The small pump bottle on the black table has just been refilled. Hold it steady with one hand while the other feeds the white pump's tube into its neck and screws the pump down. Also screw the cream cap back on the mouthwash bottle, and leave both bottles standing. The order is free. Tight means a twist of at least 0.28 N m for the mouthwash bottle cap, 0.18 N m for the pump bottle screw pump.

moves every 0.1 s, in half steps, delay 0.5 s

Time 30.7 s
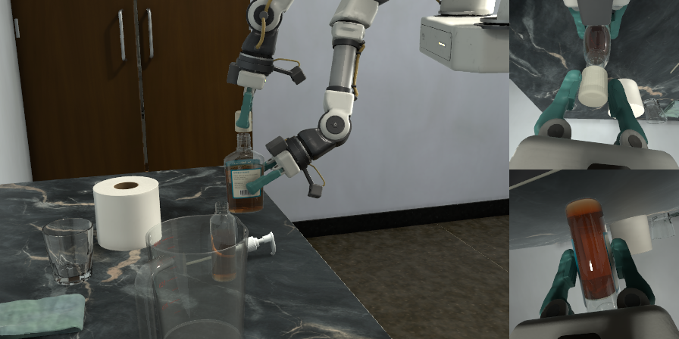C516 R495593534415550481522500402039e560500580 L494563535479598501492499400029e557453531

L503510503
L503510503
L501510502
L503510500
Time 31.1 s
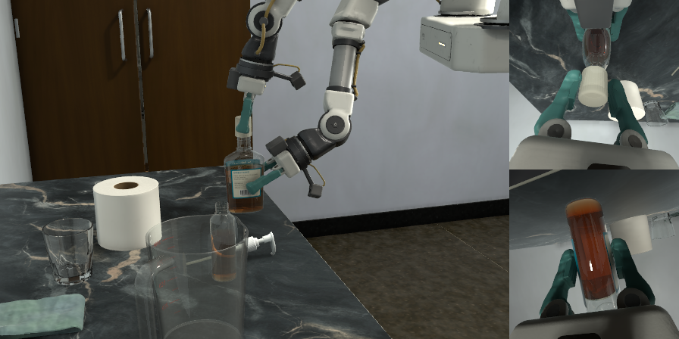C516 R495593534415550481522500402039e560500580 L494566535479598501492499400029e556454531

L503510500
L503510500
L501510502
R501498502500500500500 L501498502
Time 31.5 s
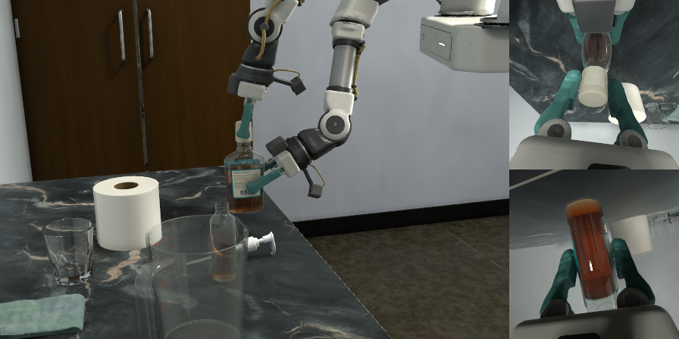C516 R495593534415550481522500402039e560500580 L494568535479598501492499400029e555456531

hold
L501498502
hold
hold
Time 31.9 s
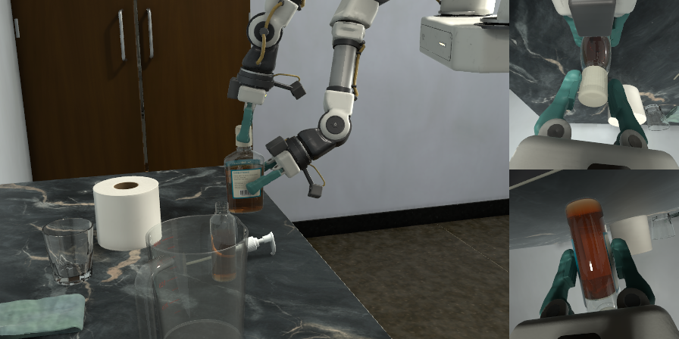C516 R495593534415550481522500402039e560500580 L494569535479598501492499400029e554457531

hold
L503498503500500500513
hold
hold
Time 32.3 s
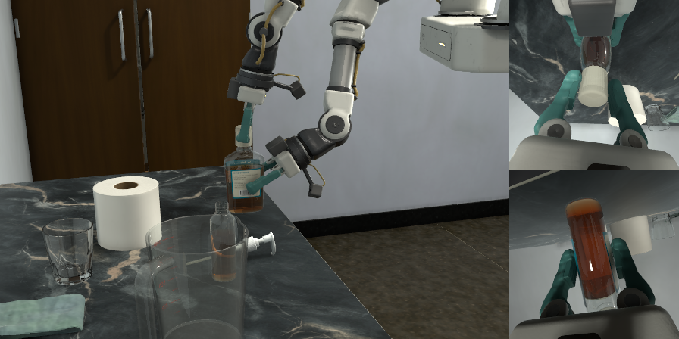C516 R495593534415550481522500402039e560500580 L494569535479598501492499400029e554457531

hold
hold
hold
L501498502500498497500
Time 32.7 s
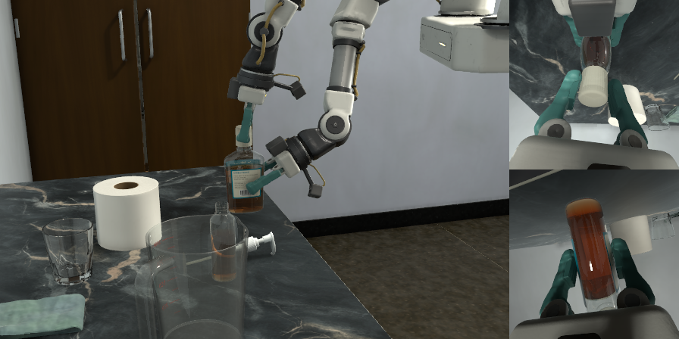C516 R495593534415550481522500402039e560500580 L494569535479598501492499400029e554457531

L501498502500494484500
L503500500501484470500
L503500500504452468500
L503498500503418476500
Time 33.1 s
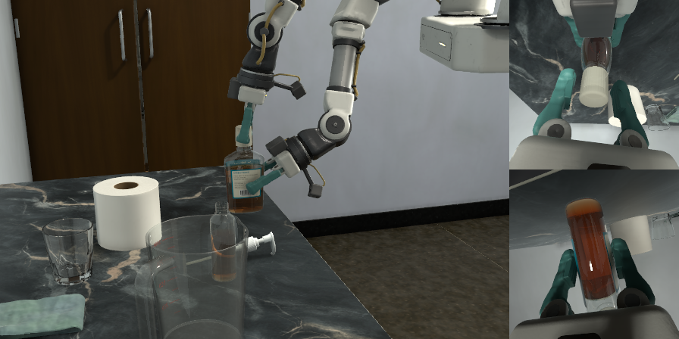C516 R495593534415550481522500402039e560500580 L494569535479598501492499400042e554457531

L503498503502394487500
L503498503502386496500
L503498503502386499500
L501498502500384500500
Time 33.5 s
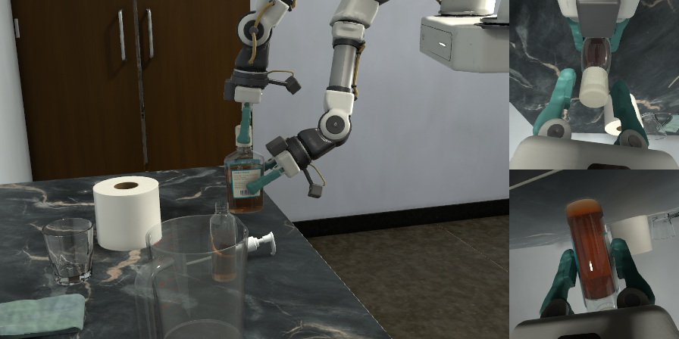C516 R495593534415550481522500402039e560500579 L494570534494600500505501400042e552461532

L501498502500386500500
L501498502500386500500
L501498502500386500500
L503498500498384501500
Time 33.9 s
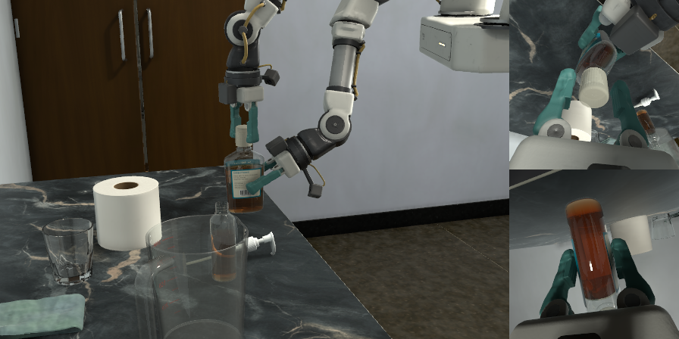C516 R495593534415550481522500402039e560500579 L494570535500600500564500423042e552463536

L503498500498384501500
L504498502500384500500
L501498502500384500500
L501498502500390500500
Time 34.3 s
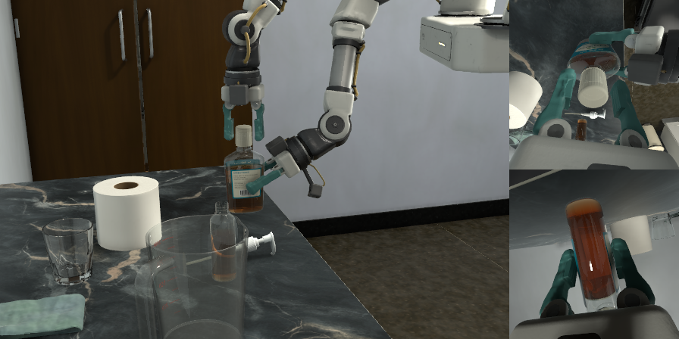C516 R495593534415550481522500402039e560500579 L494570535500600500599500489042e553465541

L501498502500408500500
L503498503500432500500
L503500503500462500500
L503498500
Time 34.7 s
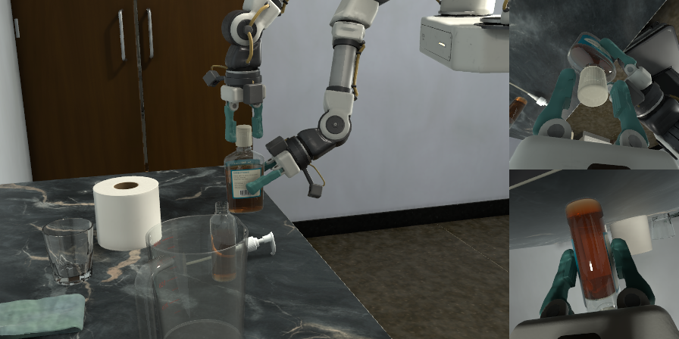C516 R495593534415550481522500402039e560500579 L494570535500600500573500569042e554467548

hold
hold
L501498502
hold
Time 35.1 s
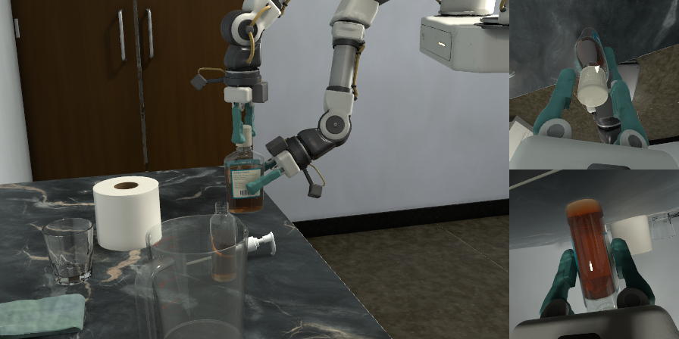C516 R495593534415550481522500402039e560500579 L494570535500600500533500594042e554469550

L501498502500500500476
hold
hold
hold
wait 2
